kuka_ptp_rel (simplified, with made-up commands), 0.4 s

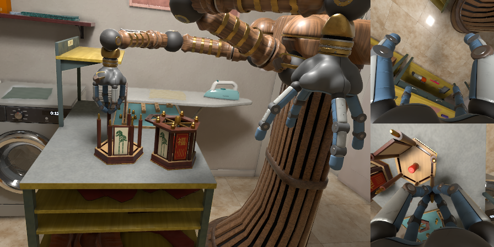R joints 9 93 -91 70 92 -90 120, 769 77 179, 1 0 -100, 53 -85 1, 9, tips 0 -15 177, 14 0 177, 1 14 177, -14 0 178. L joints 10 110 75 126 -115 -90 -49, 202 656 340, 0 0 -100, 0 -100 0, 195, tips 0 110 179, 110 0 179, 0 -110 179, -110 0 179. Torso joints 325. Base. Camera 511 1218 544, -6 -94 -33, -99 2 10

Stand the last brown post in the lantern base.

R: PTP_REL {A1 0.34, A2 -1.12, A3 -0.11, A4 0.45, A5 -0.72, A6 0.86, A7 0.12}
R: GRIP(0.0)
